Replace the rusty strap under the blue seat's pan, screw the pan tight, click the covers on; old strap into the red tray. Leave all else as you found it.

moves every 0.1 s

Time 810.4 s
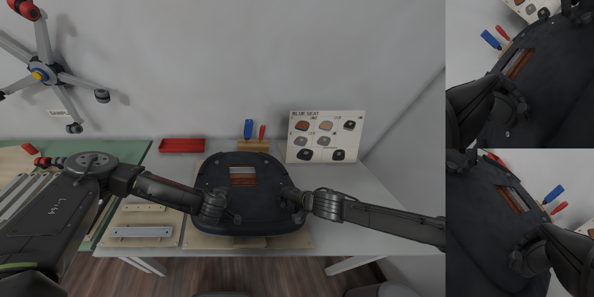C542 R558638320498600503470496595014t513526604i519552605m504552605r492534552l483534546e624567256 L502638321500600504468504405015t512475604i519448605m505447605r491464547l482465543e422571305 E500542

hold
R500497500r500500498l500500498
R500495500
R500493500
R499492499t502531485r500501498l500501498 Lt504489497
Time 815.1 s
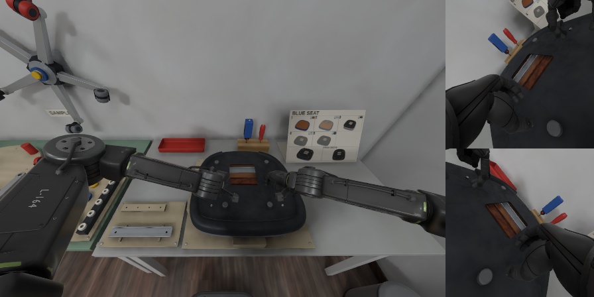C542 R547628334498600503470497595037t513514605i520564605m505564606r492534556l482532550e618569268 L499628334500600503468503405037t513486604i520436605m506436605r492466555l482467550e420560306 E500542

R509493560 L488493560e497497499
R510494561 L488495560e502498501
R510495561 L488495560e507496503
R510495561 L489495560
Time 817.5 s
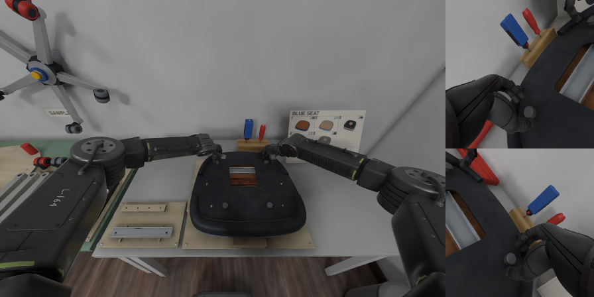C542 R555634376499600503469497595037t513514605i520564605m505564606r492534556l482532550e600571289 L492634376501600504469504405037t513486604i520436605m506436605r492466555l482468550e429563307 E500542

R499520499e493507503 L499519498
R499512498 L500512498500500500500
hold
hold
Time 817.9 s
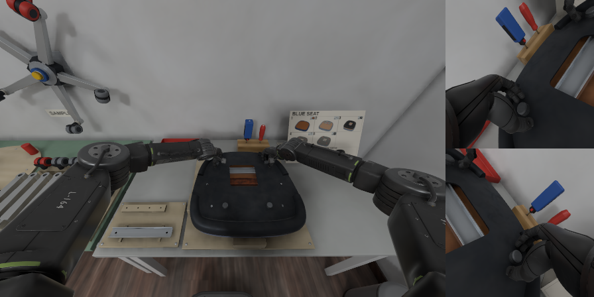C542 R555638376499600503469497595037t512515604i520564605m505564606r492534556l482532550e599572291 L493638376501600503469504405037t513485604i520436605m506436605r492466555l482468550e430567308 E500542

hold
Lt500498500i500502500m500503500
Lt500492500i500508500m500509500
Lt500488500i500512500m500512500
Lt500488500i500512500m500512500
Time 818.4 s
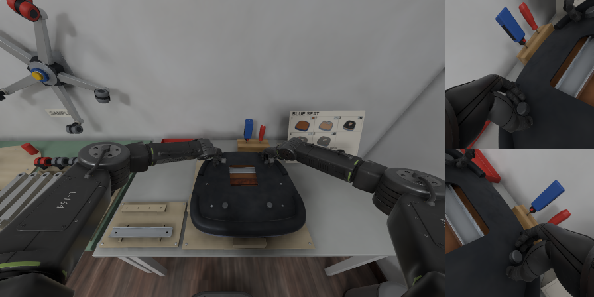C542 R555638376499600503469497595037t512515604i520564605m505564606r492534556l482532550e598572291 L493638376501600503469503405025t513481605i520443605m506443606r492466555l482468550e430567308 E500542

Lt500490500i500505500m500506500
Lt500497500i500500499m500500499
L499501499t501490496i499506498m499507496r500500499l501500499
Lt502478491i498512496m499514494r500500497l501500498
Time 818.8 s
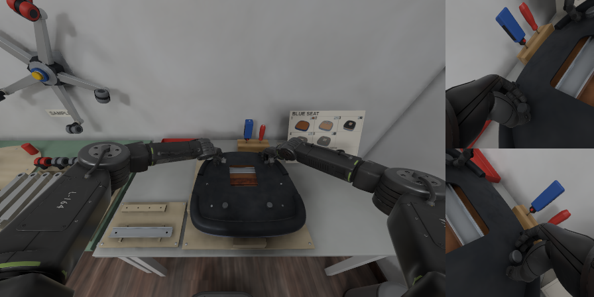C542 R555638376499600503469497595037t513514604i520564605m505564606r492534556l482532550e598572291 L493638376501600503469503405017t513475605i520447605m506445606r492466555l482468550e430567308 E500542

Lt504469485i497517494m499519492
Ll501500498
L499499499i497516494r500500498l501500498
Lm498518491r500500498
L499498499r500500498l500500498
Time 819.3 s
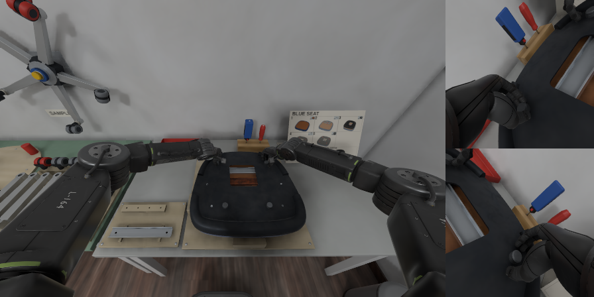C542 R555638376499600503469497595037t513514604i520564605m505564606r492534556l482532550e598572291 L493638376501600503469504405014t513474604i519449605m507447606r492466551l483467547e430567308 E500542

L499496499
L499494499t503471486i499515494m497518491r500500498l500500498
L499492499t502472487m497517492r500500498
L499492499t501479491i499510496m497513494l500499498
